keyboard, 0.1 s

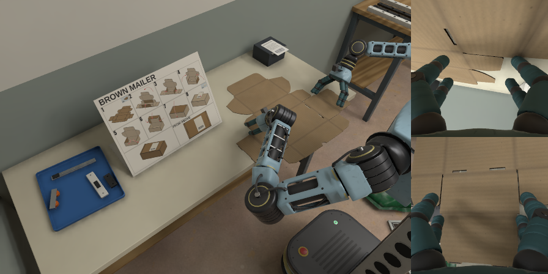R 503 887 988, -45 76 -47, -60 13 79, 110, tips 19 -63 131, 19 63 131, -19 64 130, -19 -64 131. L 197 885 841, -18 76 62, -86 18 -47, 83, tips 18 50 131, 19 -48 131, -19 -48 131, -19 48 131. Base. Camera 1720, -1 75 66, 100 2 0

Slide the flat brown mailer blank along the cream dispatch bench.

L> x2 thumb 0 -1 0
